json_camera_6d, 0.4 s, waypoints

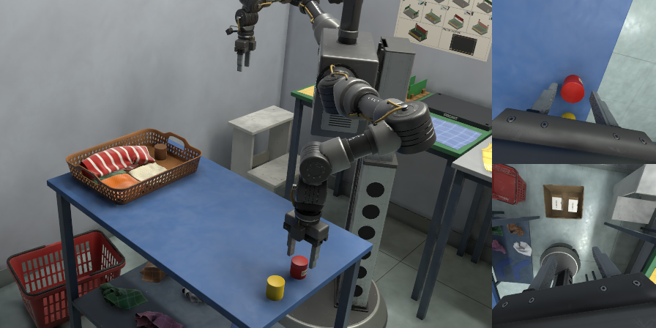R -11 -419 2371, -7 88 47, 39 -41 83, 68. L 147 246 1467, -7 88 47, 73 36 -58, 62. Base. Camera 947, 7 -88 -47
{"right": {"position": [-0.011, -0.419, 2.371], "rotation": [-0.920, -0.236, 0.313, 0.386, -0.410, 0.826], "gripper": 0.068}, "left": {"position": [0.147, 0.246, 1.467], "rotation": [0.680, -0.301, 0.669, 0.730, 0.363, -0.579], "gripper": 0.062}, "base": [0.000, 0.000, 0.000]}

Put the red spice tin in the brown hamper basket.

{"right": {"position": [-0.010, -0.419, 2.372], "rotation": [-0.921, -0.237, 0.308, 0.382, -0.410, 0.828], "gripper": 0.068}, "left": {"position": [0.145, 0.264, 1.476], "rotation": [0.685, -0.296, 0.665, 0.725, 0.366, -0.584], "gripper": 0.062}, "base": [0.000, 0.000, 0.000]}
